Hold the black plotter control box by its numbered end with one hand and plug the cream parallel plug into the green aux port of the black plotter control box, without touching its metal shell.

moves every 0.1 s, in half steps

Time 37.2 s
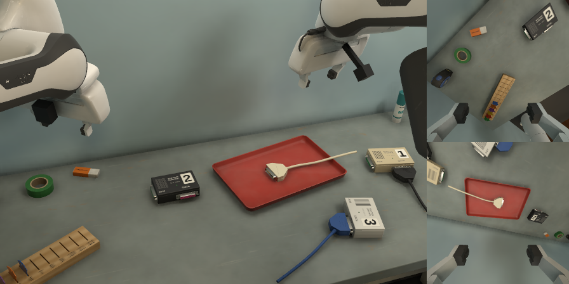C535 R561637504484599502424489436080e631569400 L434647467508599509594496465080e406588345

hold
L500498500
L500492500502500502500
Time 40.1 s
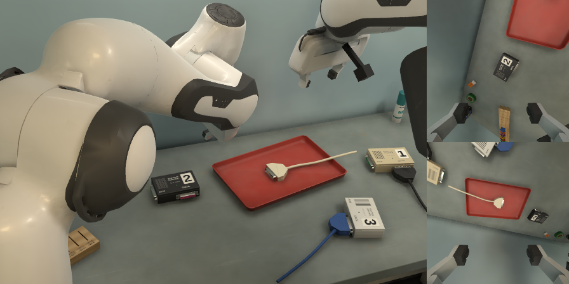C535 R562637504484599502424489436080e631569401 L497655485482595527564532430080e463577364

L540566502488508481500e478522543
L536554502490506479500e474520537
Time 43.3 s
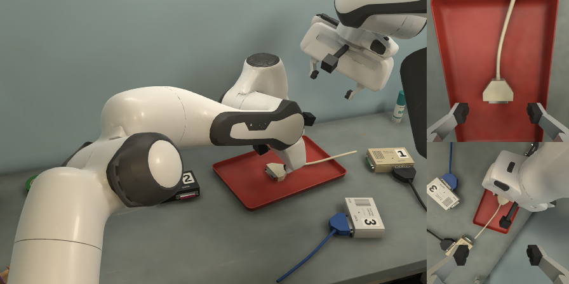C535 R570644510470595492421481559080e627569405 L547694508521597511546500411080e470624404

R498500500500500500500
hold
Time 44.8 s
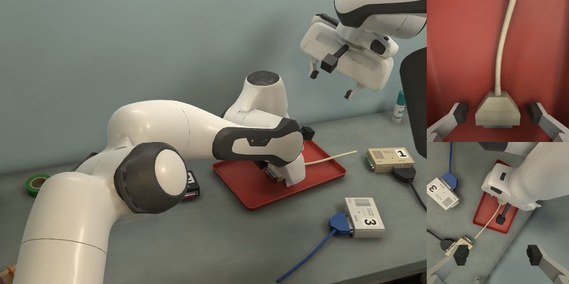C535 R570644510470595492421481559080e627569405 L548705508521597511546500411078e472629406

L500500500500500500460
L500500500500500500460
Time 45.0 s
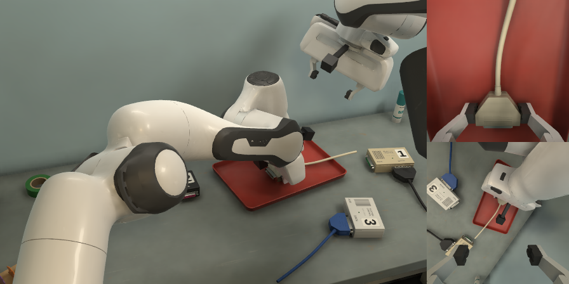C535 R570644510470595492421481559080e627569405 L548705508521597511546500411054e472629406

L500500500500500500490
L500500500500500500490
L500500500500500500490
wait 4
L498478496500496500500
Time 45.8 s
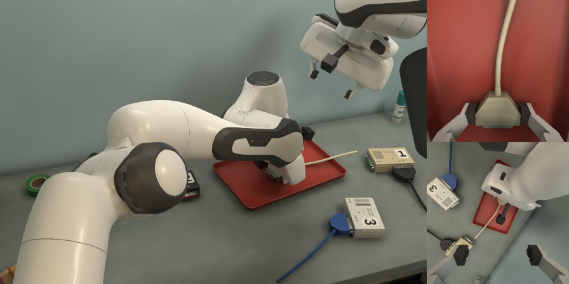C535 R570644510470595492421481559080e627569405 L548705508521597511546500411054e472629406

L493456489500488500500
L483434478500472500500
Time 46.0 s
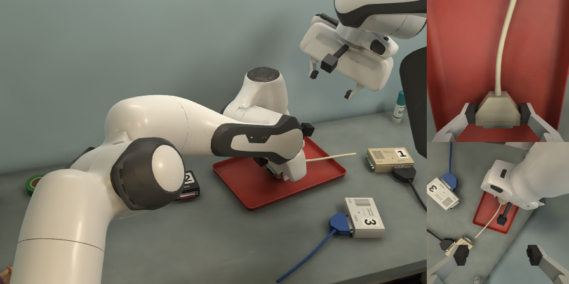C535 R570644510470595492421481559080e627569405 L547700507521597513550500414054e470625405

L476432464500458500500
L469438455500450500500
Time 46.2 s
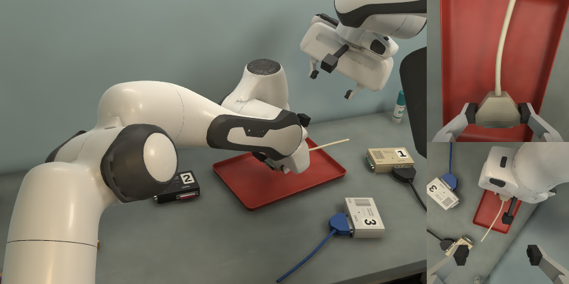C535 R570644510470595491421481559080e627569405 L544692503519597516564500423054e467615401

L464456450498444500500
L460476446498442500500
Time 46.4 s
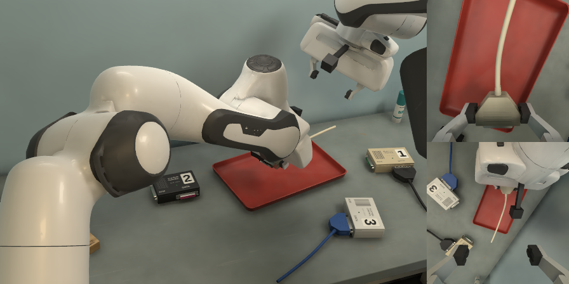C535 R570644510470595491421481559080e627569405 L541687498515597520579500439054e465605396

R498502500 L458486442498444500500
R488506497500502500500 L454494445498444500500
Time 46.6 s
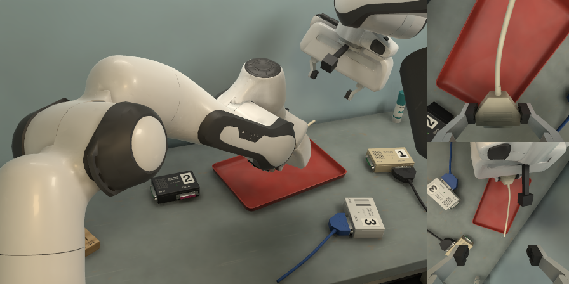C535 R570644510470595491421481559080e626569405 L536685491511597523591500459054e465597390

R473514493498506500500 L448498449498444502500
R455522489496510500500 L442500452498444502500
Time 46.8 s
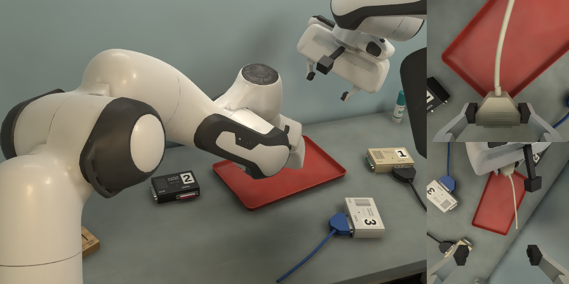C535 R567646510470595491423481561080e626569405 L530685486505597524598500480054e465591384

R440528486496512500500 L441500458498444500500
R432532485496514498500 L438500463498442500500
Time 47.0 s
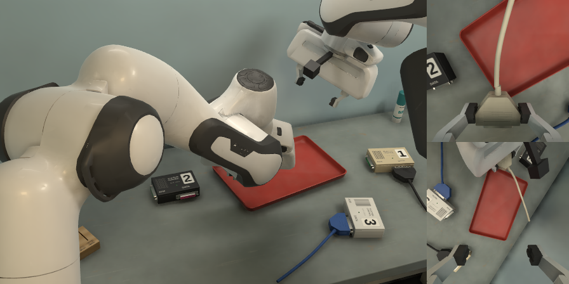C535 R561649508469595491426482565080e623569407 L524685481500597525600499502054e464587379

R430536483494516499500 L434502465498442502500
R426538482494516501500 L434500467498444502500
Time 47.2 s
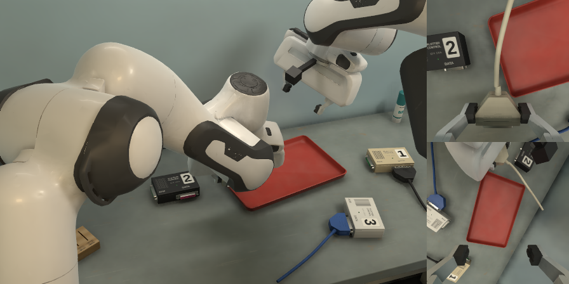C535 R553653506470595491430484570080e620570409 L516685477494597524597499526054e464584374

R426538482494514501500 L432502471498444500500
R428538484494514501500 L431502475498444500500
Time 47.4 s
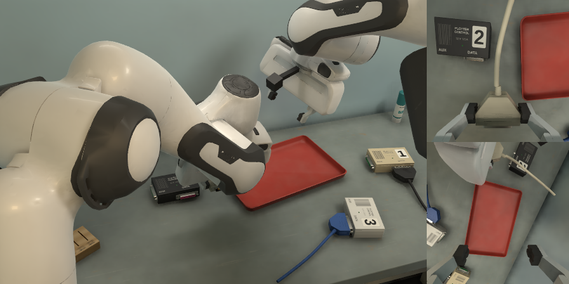C535 R544657504469595490434486574080e616570411 L509685473490597522589499546054e464581371

R428540484494516503500 L429502478498444502500
R428540484494516501500 L429502479500442502500
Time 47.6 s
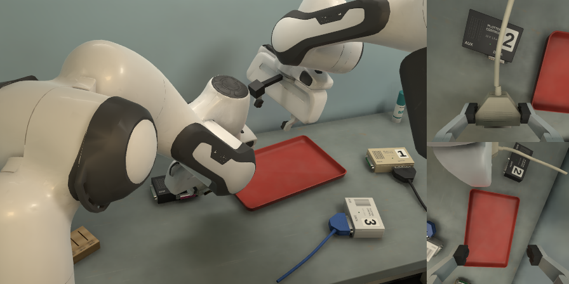C535 R536661503468594490439488578080e612571413 L501685471485597518576500565054e463579368

R428540484494514501500 L428504486500442502500
R428542484494514501500 L427506492498444500500
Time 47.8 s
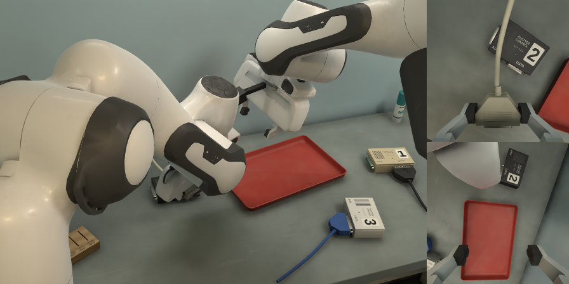C535 R528666501468594489444490582080e608572416 L493686469481597515559499581054e462578366

R432544483494516501500 L427508496498444500500
R430544483494516501500 L428508502500444502500
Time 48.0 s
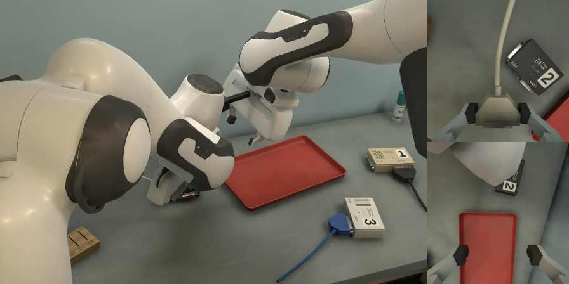C535 R520671499467594489449493586080e603574419 L484686468478597510539500592054e461578366

R432546483494514501500 L430510508500444500500
R432548485494514501500 L431512516498444500500
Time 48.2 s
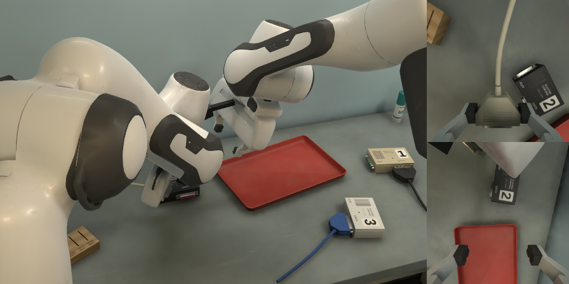C535 R512676497467594488454495589080e597576421 L477688469477597505518500598054e460579368

R434548485494516501500 L430512522500444502500
R442546488494514501500 L431514528500446502500
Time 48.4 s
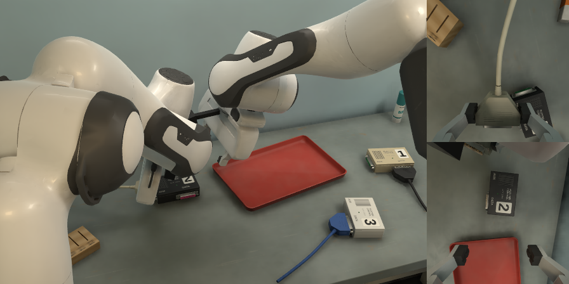C535 R505681495466593488460498592080e592579424 L469689472476597499495500600054e458581371

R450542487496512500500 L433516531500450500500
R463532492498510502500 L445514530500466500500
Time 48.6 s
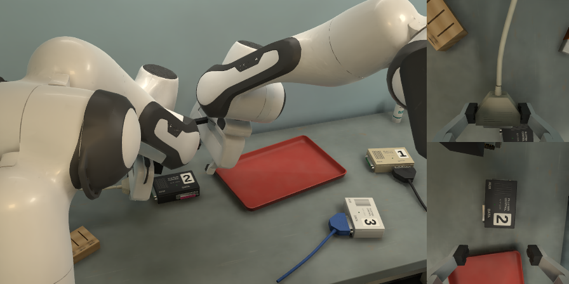C535 R499686494466593487464499593080e588582425 L461691475477597494475500597054e457583375

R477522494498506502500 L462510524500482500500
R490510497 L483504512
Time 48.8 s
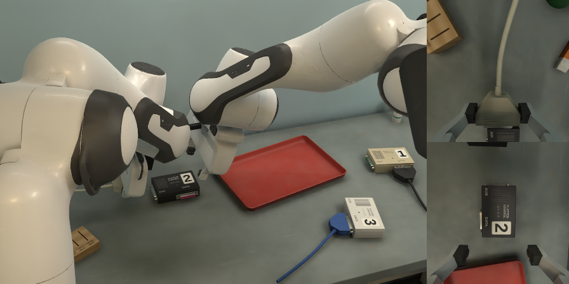C535 R496689493465593488467500594080e585583426 L457692478478597492468501595054e455585378

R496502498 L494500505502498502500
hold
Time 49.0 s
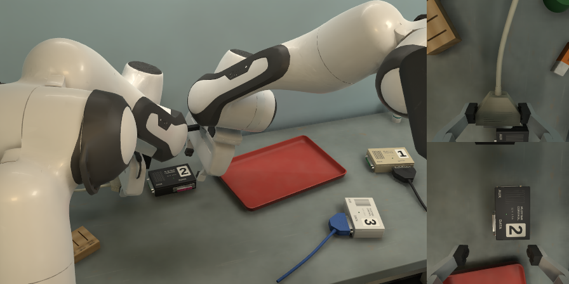C535 R496689493465593488467500594080e585584427 L456692478477597492467500594054e455586378

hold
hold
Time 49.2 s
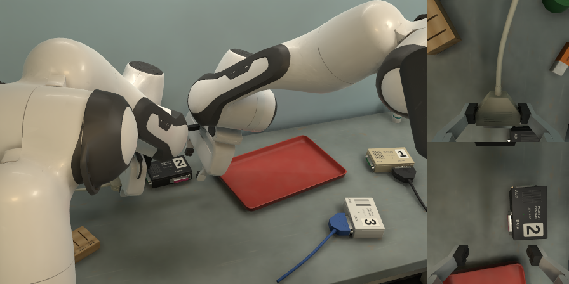C535 R496689493464593488467500594080e585584427 L456692479477597492467499594054e455585378

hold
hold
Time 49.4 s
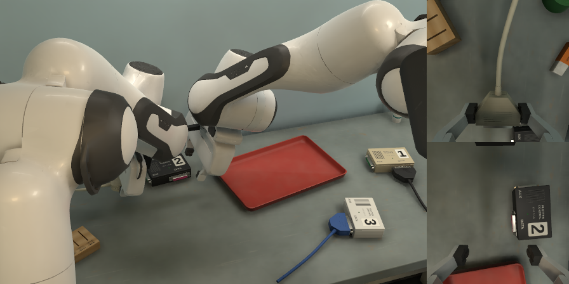C535 R496689493464593488467500594080e585584427 L456692478477597492467500594054e455585378

R494502517500496500500
R486506534500494500500
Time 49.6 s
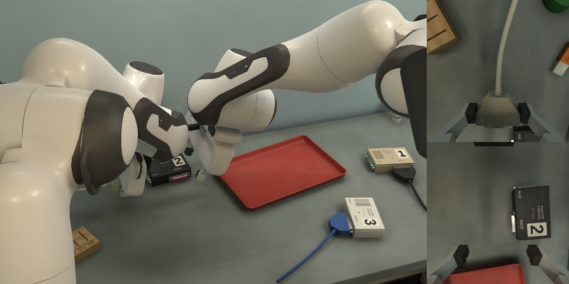C535 R495689494464593487465500594080e584584427 L456692478477597492467499594054e455585378

R479512551500492498500e471532527
R476512557500490500500e467538532
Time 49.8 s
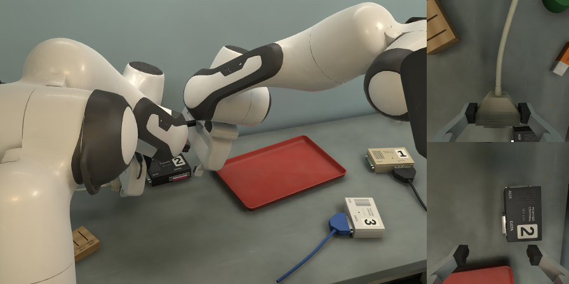C535 R493690500466593486463500593080e581588431 L456692478477597492467500594054e455585378

R475522549500492502500
R482532536
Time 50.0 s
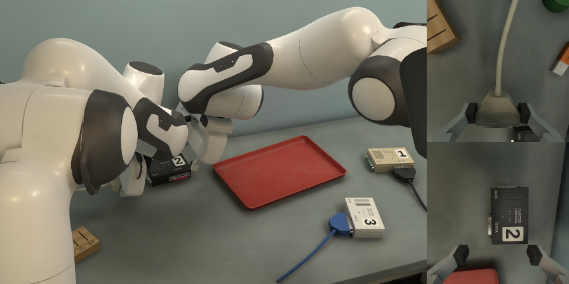C535 R490693506466593485459500591080e578592434 L456692478477597492467499594054e455585378

R488532515
R496526502
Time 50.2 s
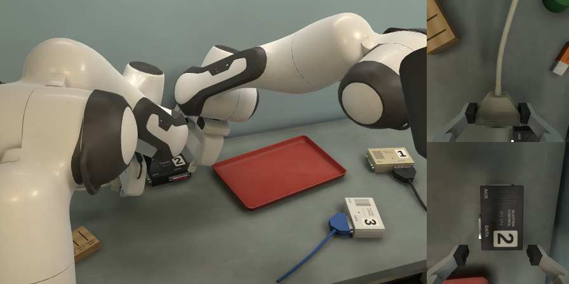C535 R489696508466593484459500591080e576595437 L456692479477597492467500594054e455585378

R500520500
R500520502500500500500
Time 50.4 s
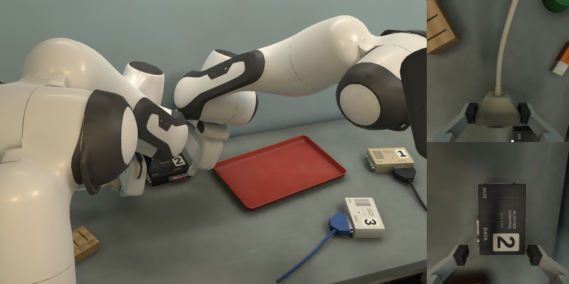C535 R489699508466593485459500591080e576596437 L456692478477597492467500594054e455585378

R500512500
hold
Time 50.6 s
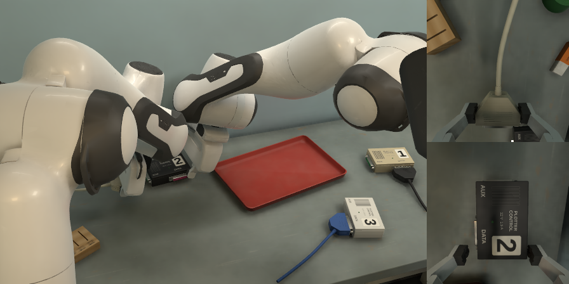C535 R489700508466593484459500591080e575597438 L456692479477597492467500594054e455585378

hold
R500502500500500500460
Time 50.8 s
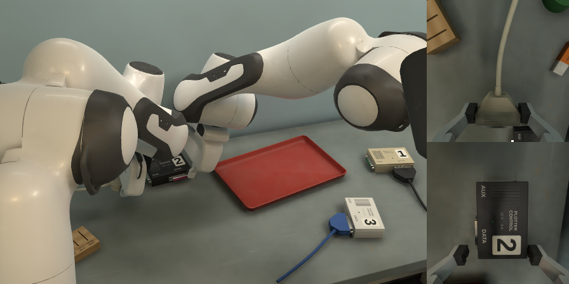C535 R489700508466593485459500591080e575597438 L456692478477597492467500594054e455585378

R500502500500500500460
R500500500500500500460
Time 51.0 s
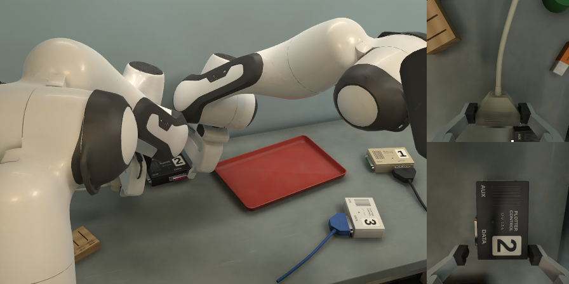C535 R489700508466593485459500591080e575597438 L456692478477597492467500594054e455585378

hold
R500500500500500500490
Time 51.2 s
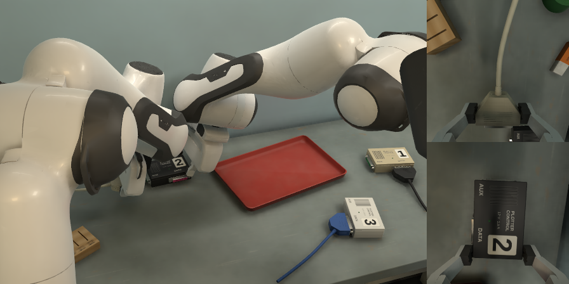C535 R489700508466593484459500591065e575597438 L456692478477597492467500594054e455585378

R500500500500500500490
R500500500500500500490
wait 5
Le486502502
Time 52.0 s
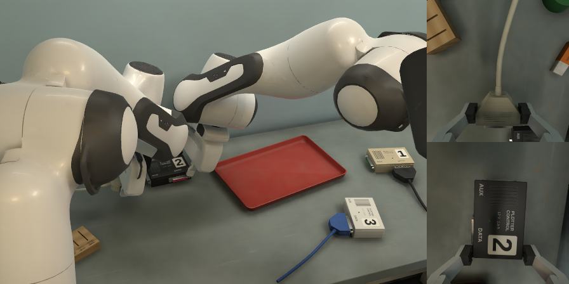C535 R489700508466593484459500591065e575597438 L456692478477597492467500594054e455585378

Le474504503
Le470504503
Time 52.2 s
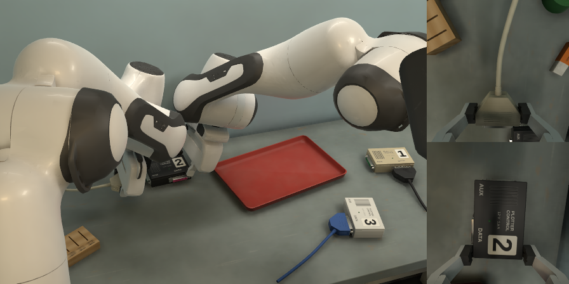C535 R489700508466593484459500591065e575597438 L456692478477597492467499594054e453586378

Le468506503
Le466506504
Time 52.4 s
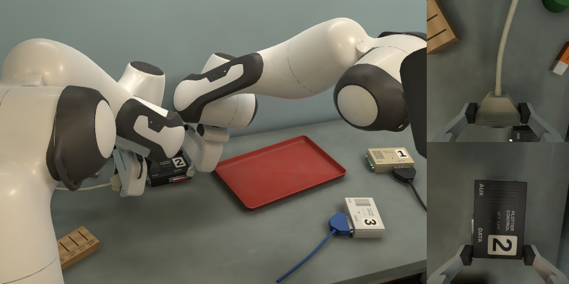C535 R489700508466593484459500591065e575597438 L456692478477597493467499594054e449586378

Le466508504
L500502500e466510506
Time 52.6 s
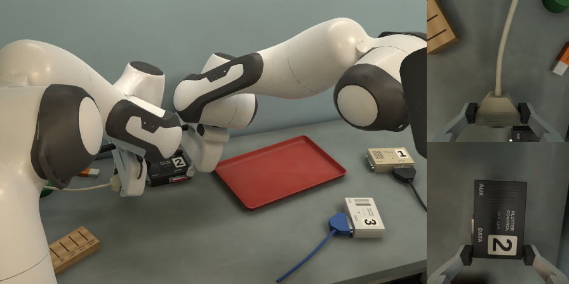C535 R489700508466593484459500591065e575597438 L456692478477597493467499594054e445587378

R501498494 L501510506498498498500e477514513
R505494487500502500500 L503522514498496498500e490520521
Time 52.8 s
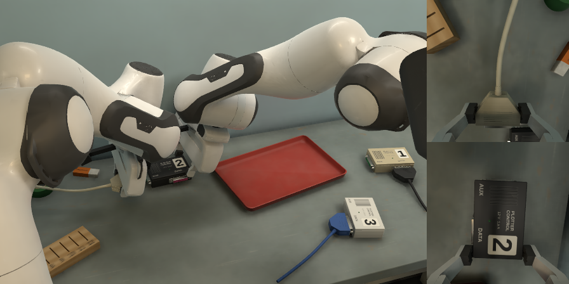C535 R489700507466593484459500591065e575597437 L456694479478597491466500594054e443588380

R510494477 L511534523500496500500e495528533
R512496466500502500500 L515542529502494502500
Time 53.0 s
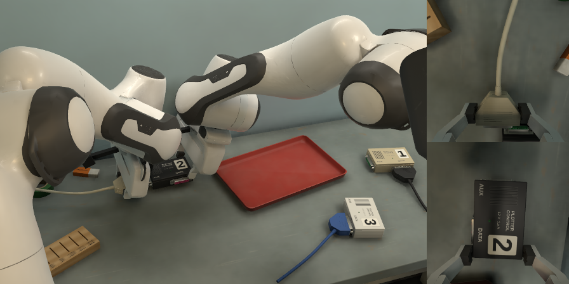C535 R490700504466593485460500592065e576595436 L457698482478597491464500593054e442591383

R511502471 L519540528500494500500
R506504483 L519530524500496500500e497532528
